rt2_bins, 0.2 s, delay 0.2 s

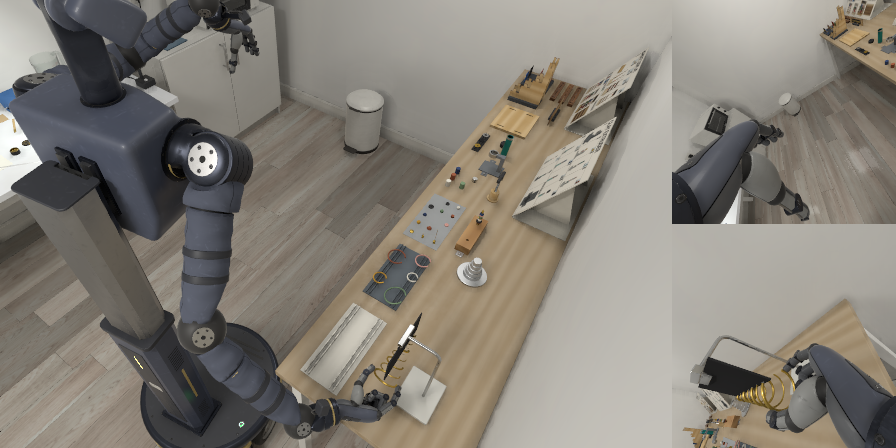R 19 -639 919, 99 -17 -1, -16 -95 -25, 41, tips 14 8 124, 15 85 125, 6 44 64, -10 42 57, -22 41 52. L 546 42 1322, 0 0 -100, -100 0 0, 96, tips 15 12 123, 21 -106 124, 4 -106 125, -13 -107 122, -28 -104 102. Base. Camera -421 -689 1945, 61 27 -74, 43 -90 3

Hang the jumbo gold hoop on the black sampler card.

0 128 130 128 128 128 128 186 128 128 128 128 128 128 128 128 128 128 128 128 128 128 128 128 128 128 128 128 128 0 128 128 128 128 128 128 128 128 128 128 128 128 128 128 128 128 128 128
